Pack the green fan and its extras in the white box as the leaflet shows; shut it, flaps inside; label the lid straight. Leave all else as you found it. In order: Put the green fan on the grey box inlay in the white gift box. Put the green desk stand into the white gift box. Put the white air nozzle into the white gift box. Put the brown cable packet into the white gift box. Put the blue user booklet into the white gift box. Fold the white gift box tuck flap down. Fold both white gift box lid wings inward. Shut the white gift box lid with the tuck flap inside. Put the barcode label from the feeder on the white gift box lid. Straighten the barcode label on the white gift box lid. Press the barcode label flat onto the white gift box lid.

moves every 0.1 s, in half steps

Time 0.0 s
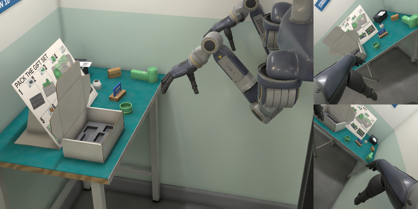C531 R560709706500600500403500522096t515488623i521606624m504606625r487607622l472604602e623724704 L516719636500600500597500477096t515512623i521394624m504394625r487393622l472396602e591722605

R501498499 L501498499
R499510496500498506500
R493528496498494513500
R482550487493498513500 L501500496
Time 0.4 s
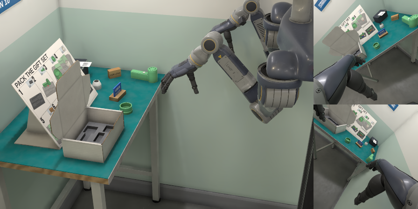C531 R559712706496600499402496520096t515488623i521606624m504606625r487607622l472604602e623728699 L516719636500600500597500477096t515512623i521394624m504394625r487393622l472396602e591722605

R466568477484510507500
R445570470487514498500
R427558471497508491500
R422540478507500490500
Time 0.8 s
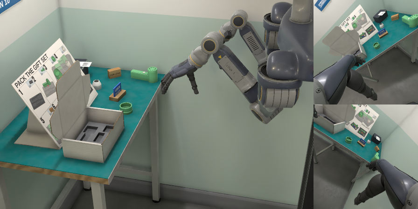C531 R545728700497600492404499527096t515488623i521606624m504606625r487607622l472604602e618738687 L516719636500600500597500477096t515512623i521394624m504394625r487393622l472396602e591722605

R428520487516492493500e470482535
R452506494516490496500
R482500498
hold
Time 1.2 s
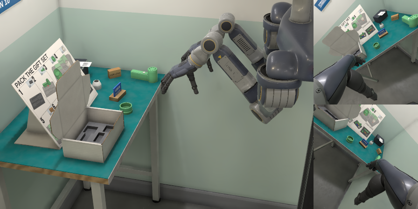C531 R536730699500600500402500522096t515488623i521606624m504606625r487607622l472604602e613735693 L516720636500600500597500477096t515512623i521394624m504394625r487393622l472396602e591722605

L503498497
hold
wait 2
R501496496
hold
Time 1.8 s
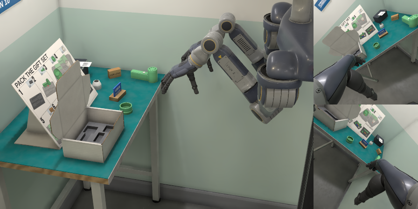C531 R536729699500600500402500522096t515488623i521606624m504606625r487607622l472604602e613735693 L516719636500600500597500477096t515512623i521394624m504394625r487393622l472396602e591722605

hold
hold
B504500500
B513500500
B526499500
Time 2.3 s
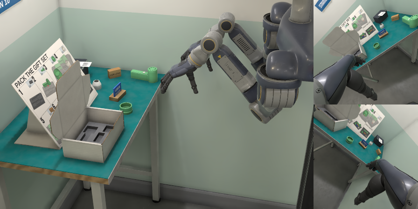C531 R535729700499600500403499522096t515488623i521606624m504606625r487607622l472604602e611735693 L515719636500600500597500477096t515512623i521394624m504394625r487393622l472396602e588722606

B538499500
B547498500
R494502500 B552498500
B553498500
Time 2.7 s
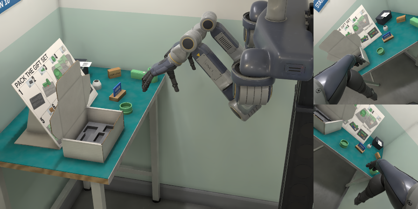C531 R515729705500600500402500522096t515488623i521606624m504606625r487607622l472604602e592735699 L495720641500600500597500477096t515512623i521394624m504394625r487393622l472396602e569722611

B550499500
B545499500
B537499500
B526499500
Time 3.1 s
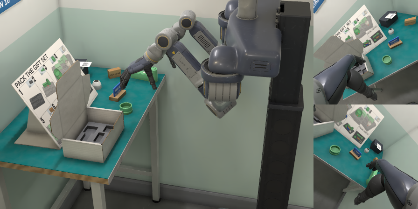C531 R495730710500600500402500522096t515488623i521606624m504606625r487607622l472604602e573735704 L475720647500600500597500477096t515512623i521394624m504394625r487393622l472396602e550722616

B513499500
hold
hold
hold
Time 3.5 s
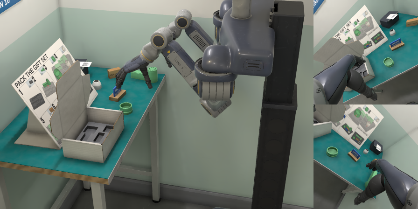C531 R493729711500600500403500522096t515488623i521606624m504606625r487607622l472604602e570735704 L473719647500600500597500477096t515512623i521394624m504394625r487393622l472396602e547722617

hold
hold
hold
hold
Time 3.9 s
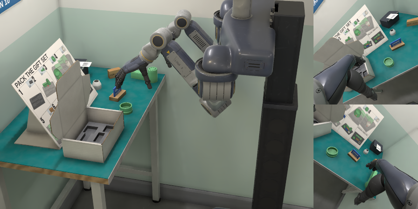C531 R492729711500600500402500522096t515488623i521606624m504606625r487607622l472604602e569735705 L472720648500600500597500477096t515512623i521394624m504394625r487393622l472396602e547722617

hold
hold
hold
hold
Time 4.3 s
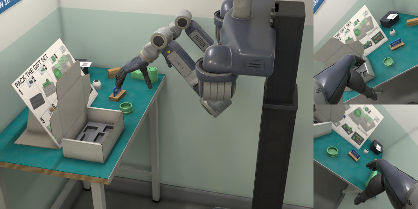C531 R493729711500600500403500522096t515488623i521606624m504606625r487607622l472604602e570735705 L472719648500600500597500477096t515512623i521394624m504394625r487393622l472396602e547722617

Ri501500500r500489501l500498501
Ri502500500m501500500r500458494l502476507
Ri502500500m502500500r502437467l506446496
Rm502500500r503449448l507439468
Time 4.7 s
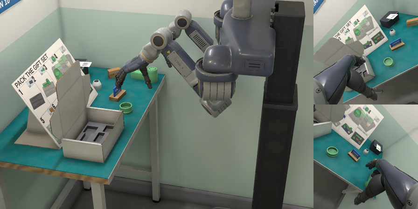C531 R493729711500600500403500522096t515488623i523605624m505606625r488562613l474577609e570735705 L472719648500600500597500477096t515512623i521394624m504394625r487393622l472396602e547722617

Rr502477457l505461455
Rl501489465
Rr500500495l500500486
Rt500501500i501498501m500499500r500501495l500501494
